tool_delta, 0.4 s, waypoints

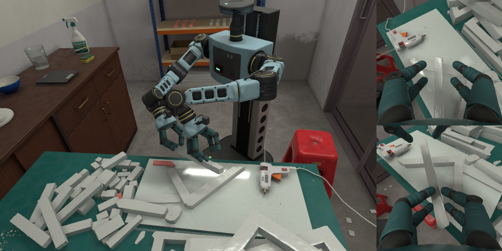R -94 632 710, 42 64 -64, -84 0 -55, 9, tips 19 -15 129, 19 10 127, -19 17 130, -19 -18 130. L 27 580 601, 46 78 -43, -69 0 -73, 47, tips 19 32 131, 19 -31 131, -19 -31 131, -19 31 131. Camera 734, -5 60 80, 100 8 0

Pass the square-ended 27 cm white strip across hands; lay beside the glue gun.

R500500500500500500499t500500500i500500500m500492497r500509497 L457497520501497499477t500488500i500512500m500512500r500488500
